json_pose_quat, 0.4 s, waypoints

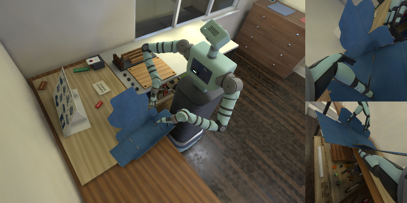R 385 -143 805, 8 6 -100, 80 59 10, 24, tips 47 87 63, 22 118 85, 3 130 84. L 475 81 861, 24 -7 -97, -78 58 -24, 81, tips 17 11 103, 18 -89 104, 4 -90 105. Base. Camera 1027 532 2050, -42 -45 -79, -80 60 9
{"right": {"position": [0.385, -0.143, 0.805], "rotation": [0.022, 0.453, 0.890, 0.043], "gripper": 0.024, "thumb": [0.047, 0.087, 0.063], "index": [0.022, 0.118, 0.085], "middle": [0.003, 0.130, 0.084]}, "left": {"position": [0.475, 0.081, 0.861], "rotation": [0.091, -0.449, 0.884, -0.088], "gripper": 0.081, "thumb": [0.017, 0.011, 0.103], "index": [0.018, -0.089, 0.104], "middle": [0.004, -0.090, 0.105]}, "base": [0.000, 0.000, 0.000]}

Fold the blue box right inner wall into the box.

{"right": {"thumb": [0.047, 0.088, 0.063], "index": [0.022, 0.120, 0.082], "middle": [0.003, 0.131, 0.084]}, "left": {"position": [0.491, 0.094, 0.870], "rotation": [0.078, -0.394, 0.912, -0.081], "gripper": 0.063, "thumb": [0.013, -0.003, 0.104], "index": [0.018, -0.076, 0.105], "middle": [0.004, -0.076, 0.105]}}
